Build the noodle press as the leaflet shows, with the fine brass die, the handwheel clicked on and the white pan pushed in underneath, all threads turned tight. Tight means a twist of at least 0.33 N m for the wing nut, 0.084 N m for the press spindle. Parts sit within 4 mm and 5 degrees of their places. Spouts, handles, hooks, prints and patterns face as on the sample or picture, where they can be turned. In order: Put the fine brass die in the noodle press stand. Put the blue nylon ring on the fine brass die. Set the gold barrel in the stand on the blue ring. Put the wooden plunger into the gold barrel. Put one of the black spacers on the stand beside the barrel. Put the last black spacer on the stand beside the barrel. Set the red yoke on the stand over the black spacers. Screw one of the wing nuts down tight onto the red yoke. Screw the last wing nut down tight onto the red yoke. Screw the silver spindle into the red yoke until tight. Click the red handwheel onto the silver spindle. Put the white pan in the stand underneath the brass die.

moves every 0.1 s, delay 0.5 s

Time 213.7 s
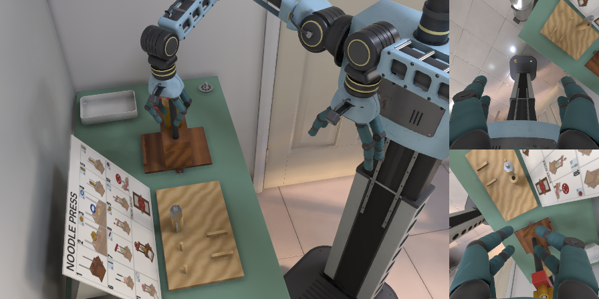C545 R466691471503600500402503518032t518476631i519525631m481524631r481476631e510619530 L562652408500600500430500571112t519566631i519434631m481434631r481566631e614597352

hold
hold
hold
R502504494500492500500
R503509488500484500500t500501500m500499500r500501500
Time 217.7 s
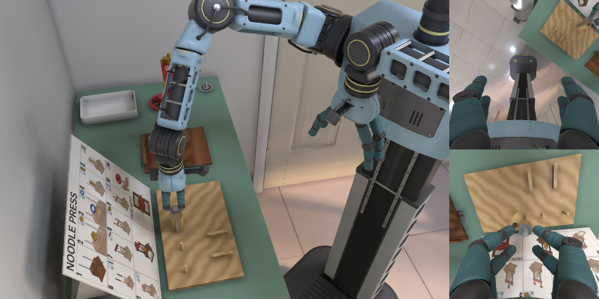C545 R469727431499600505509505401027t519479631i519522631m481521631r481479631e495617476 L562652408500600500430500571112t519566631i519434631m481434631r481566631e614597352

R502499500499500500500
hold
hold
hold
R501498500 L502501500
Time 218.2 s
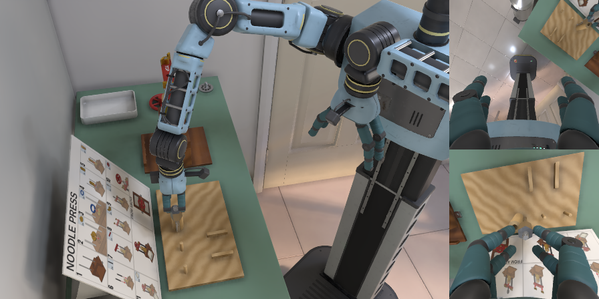C545 R470729432499600505509505400027t519479631i519522631m481521631r481479631e496616472 L562652408500600500430500571112t519566631i519434631m481434631r481566631e614597352

Re501502500 L502504500e499505500
Re501503501 L502509500e499510500
Re502506503 L502514500e500516500
R502498500e502507505 L502518500e500520500
Re503509507 L502521500e500523500
Re503510508 L502522500e500524500
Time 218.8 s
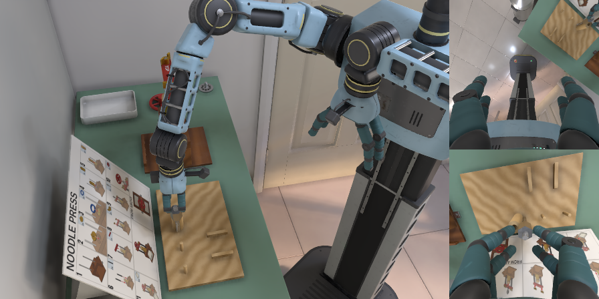C545 R470729432499600504509504400027t519479631i519522631m481521631r481479631e496616472 L562652408500600500430500571112t519566631i519434631m481434631r481566631e614597352

R502499501e503511507 L502522500e500523500
Re503511506 L502520500e500521500
R502500500e502510504 L502516500e499518500
Re501508502 L502512500e499514500
hold
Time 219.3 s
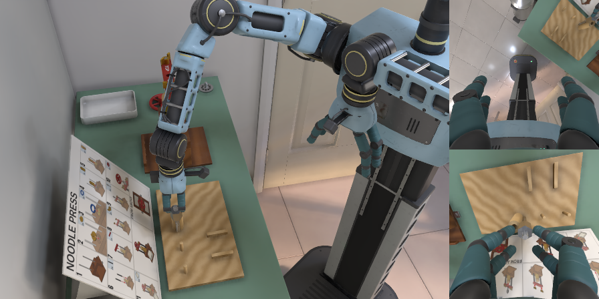C545 R470729431499600504509504400027t519479631i519522631m481521631r481479631e497618475 L562659408500600500430500571112t519566631i519434631m481434631r481566631e614605352

hold
hold
hold
R501502500
R501505500e496509500
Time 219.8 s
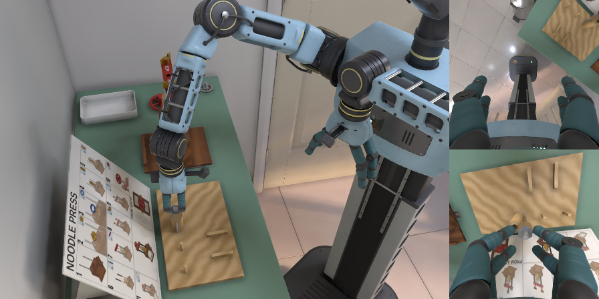C545 R470729432499600504509504400027t519479631i519522631m481521631r481479631e498621478 L562666408500600500430500571112t519566631i519434631m481434631r481566631e614612352

R501511500501501500500e494515501
R501516500e492521502 L501500500
R501518500e493520502
R501518500t500505500i500496500m500496500r500505500e494519500
R501514501e496513498
R501510500t500505500m500496500r500505500
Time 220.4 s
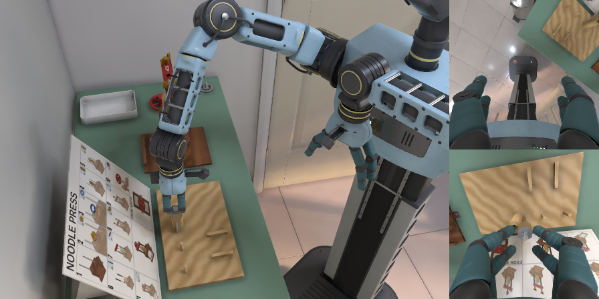C545 R470731431500600505508505400027t519479631i519522631m481521631r481479631e498623478 L562667408500600500430500571112t519566631i519434631m481434631r481566631e614612352

R502505500t500505500i500496500m500496500r500505500
Rt500505500m500496500r500505500
Rt500505500i500496501m500496500r500505500
Rt500505500i500496501m500496500r500505500
Rt500505500i500496500m500496500r500505500
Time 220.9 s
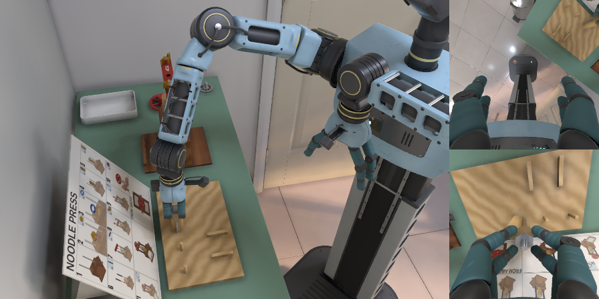C545 R469738432500600505508505400019t519483631i519519631m481518631r481482631e496629478 L562667408500600500430500571112t519566631i519434631m481434631r481566631e614612352

Rt500505500i500495500m500496500r500505500
Rt500505500i500495500m500496500r500506500
Ri500499500m500495500r500501500
Rm500495500
Ri500500499m500494499
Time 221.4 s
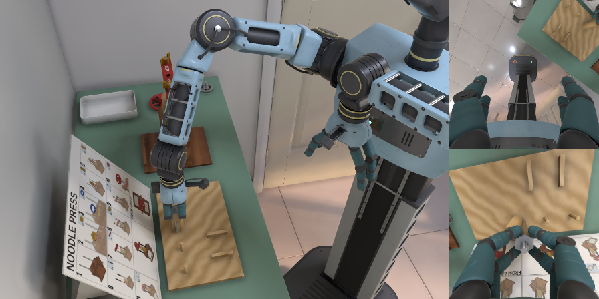C545 R469739431500600505508505400006t519491631i519513631m481512631r481490631e495630478 L562667408500600500430500571112t519566631i519434631m481434631r481566631e614612352

Rt499507496i500489495m500490495r500512495
Rt499520489i500470483m500472483r500530482
Rt499529479i500458467m500460466r500542465
Rt499530476i500456462m500457461r500543459
Rt499529477m500459462r500542460
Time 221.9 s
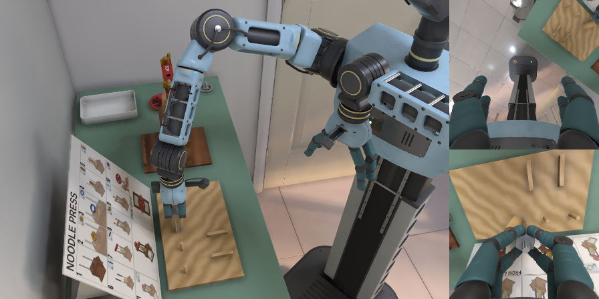C545 R469739431500600505508505400002t519494632i519512632m481510632r481491632e495630478 L562667408500600500430500571112t519566631i519434631m481434631r481566631e614612352

Rt499528478
hold
hold
R502494501
R502488500e500498507
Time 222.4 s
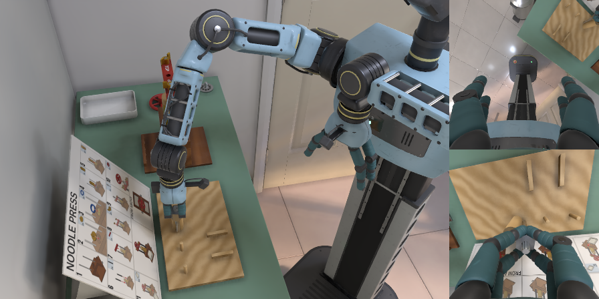C545 R469739431500600505508505400000t520499629i519509630m481506630r481495630e495630478 L562667408500600500430500571112t519566631i519434631m481434631r481566631e614612352

R502478500e500496514
R501469500
R501462501
R501458502500499500500
R501456507500496500500
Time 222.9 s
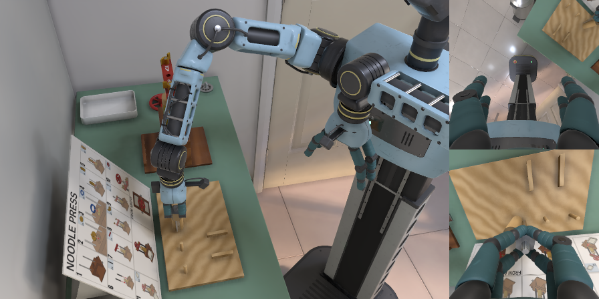C545 R469738431500600505508505400000t520499629i519508630m481506630r481495630e495630478 L562667408500600500430500571112t519566631i519434631m481434631r481566631e614612352

R501454516500492500500
R499451528500486500500
R499449539500481500500
R498448546500478499500
R498448549500476499500e518501557
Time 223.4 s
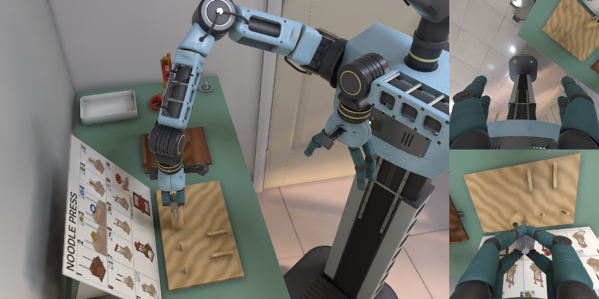C545 R469723432499600505509505401000t520499629i519508630m481506630r481495630e497624487 L562667408500600500430500571112t519566631i519434631m481434631r481566631e614612352

R498449549500476499500
R498449549501476500500
R499449549501476500500
R499449549501475500500e520518539
R499450550501475499500e522508531
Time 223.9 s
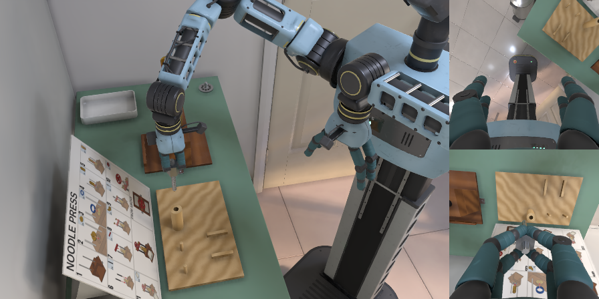C545 R468702447499600503534503406000t520499629i519508630m481506630r481495630e503620510 L562667408500600500430500571112t519566631i519434631m481434631r481566631e614612352

R499450551501475499500e525495525
R499450553501476499500e527488521
R498451554501476499500e527486518
R498453556501476499500
R497457558501476499500e525486512
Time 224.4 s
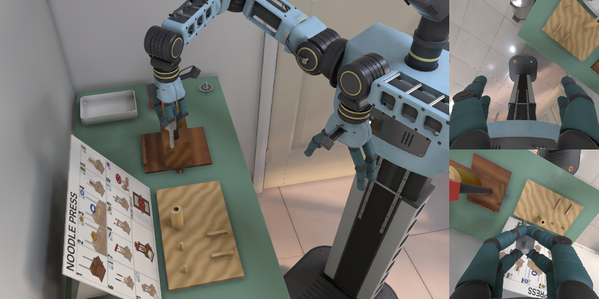C545 R467682466498600501562502422000t520499629i519508630m481506630r481495630e510627527 L562667408500600500430500571112t519566631i519434631m481434631r481566631e614612352

R497466561501476499500e525487511
R496477563501476500500e527484510
R497492564501476500500e525490510
R497504561501478500500e521497511
R498511550501482500500
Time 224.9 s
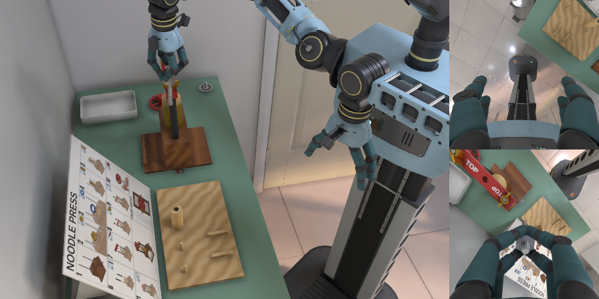C545 R466662487499600500585501448000t520499629i519508630m481506630r481495630e522624536 L562667408500600500430500571112t519566631i519434631m481434631r481566631e614612352

R499511536501487500500
R500507520
R501502509501497500500
hold
hold
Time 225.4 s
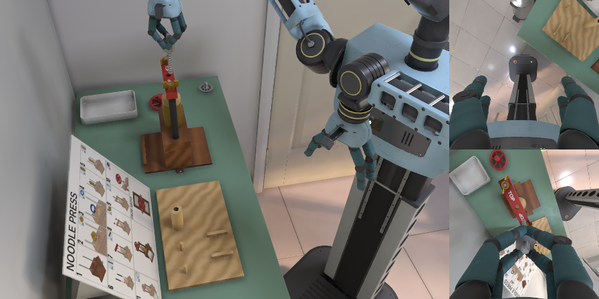C545 R464658515500600499598500482000t520499629i519508630m481506630r481495630e533620542 L562667408500600500430500571112t519566631i519434631m481434631r481566631e614612352

hold
hold
R499501501
R497503501500500499500
R494506500
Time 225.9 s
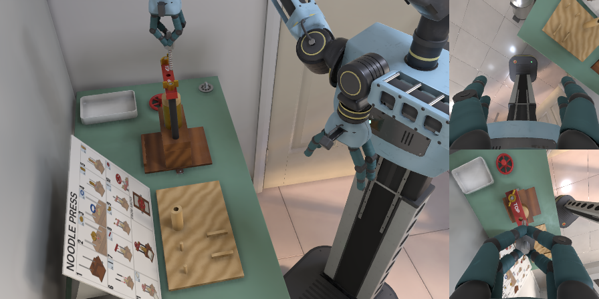C545 R463660520500600500599500488000t520499629i519508630m481506630r481495630e535621543 L562667408500600500430500571112t519566631i519434631m481434631r481566631e614612352

R493508500501500499500
R495509500
R498509500
R501508501
R502508501500500500500
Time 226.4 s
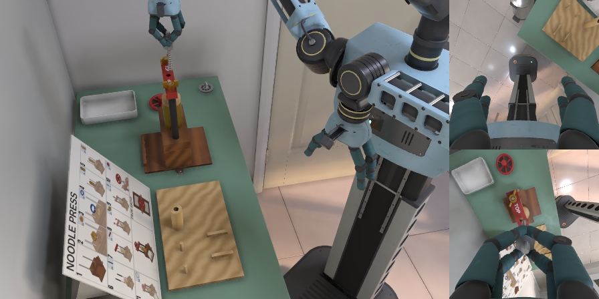C545 R462661520501600500599499488000t520499629i519508630m481506630r481495630e533621543 L562667408500600500430500571112t519566631i519434631m481434631r481566631e614612352

R503506500
R502504500
hold
R502500500
hold
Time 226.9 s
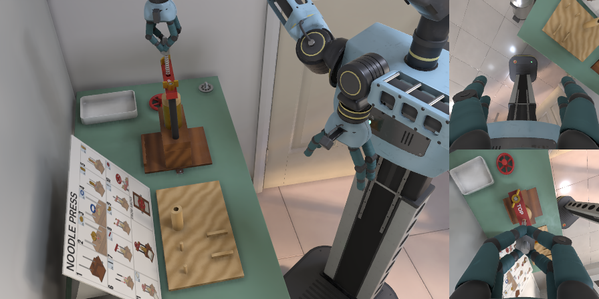C545 R460665520501600501599499488000t520499629i519508630m481506630r481495630e532623542 L562667408500600500430500571112t519566631i519434631m481434631r481566631e614612352

hold
R502501500
R502504500
R502510500
R502515500
R502517500
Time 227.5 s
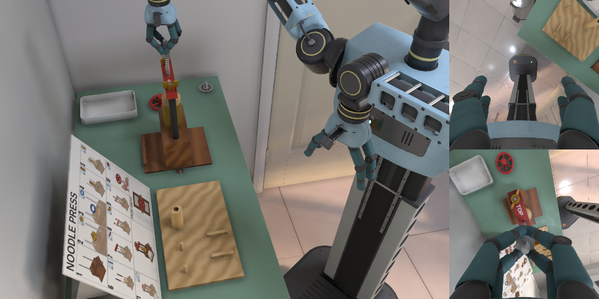C545 R460667520502600501599498488000t520499629i519508630m481506630r481495630e532623543 L562667408500600500430500571112t519566631i519434631m481434631r481566631e614612352

R502517500
R503513500
R502510500
R502506500
R502504500
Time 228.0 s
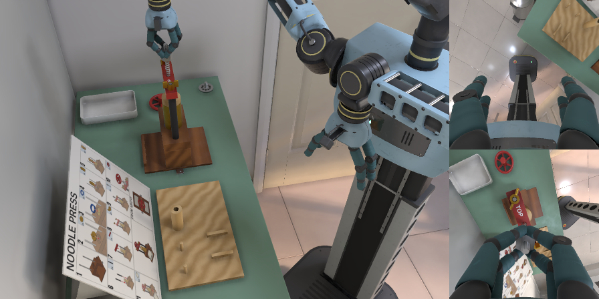C545 R460671520502600501599498488000t520499629i519508630m481506630r481495630e532623543 L562667408500600500430500571112t519566631i519434631m481434631r481566631e614612352

hold
hold
hold
hold
R502500500
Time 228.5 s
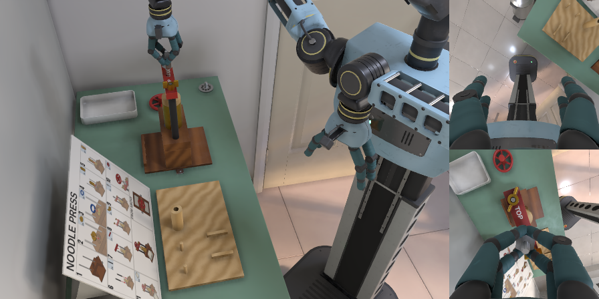C545 R460676520502600501599498488000t520499629i519508630m481506630r481495630e532624543 L562667408500600500430500571112t519566631i519434631m481434631r481566631e614612352

R502501500500500499500
R502503500
R502503501
Rm500460463
hold
R502503501501500499500
hold
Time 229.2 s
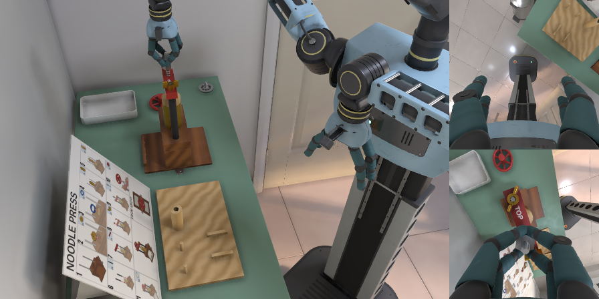C545 R460677520502600501599498488000t520499629i519508630m481506630r481495630e532625543 L562667408500600500430500571112t519566631i519434631m481434631r481566631e614612352

hold
R502503501500500500500
R502503501500512500500
R502503501501535501500
R502504501502555501500e501490496
